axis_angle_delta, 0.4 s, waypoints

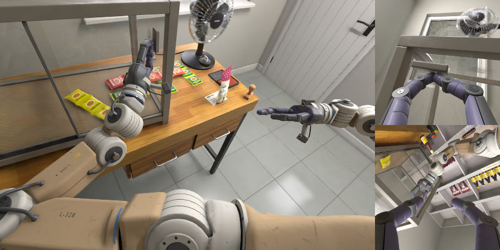R 349 106 323, -31 95 1, -76 -25 60, 45, tips 0 -31 146, 0 31 147. L 450 465 383, 95 1 30, 30 -6 -95, 0, tips 0 1 142, 0 -8 146. Camera -53 314 674, 65 0 -76, 17 -98 14

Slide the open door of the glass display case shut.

right position: 0.0 -0.1 0.0; rotation: 0.71 0.57 0.41 0.1; gripper: 4.5; thumb: 0.0 0.0 0.0; index: 0.0 0.0 0.0
left position: 0.4 -1.2 0.4; rotation: 0.44 -0.04 -0.90 1.5; gripper: 0.0; thumb: 0.0 -1.1 -0.5; index: 0.0 2.9 -1.6
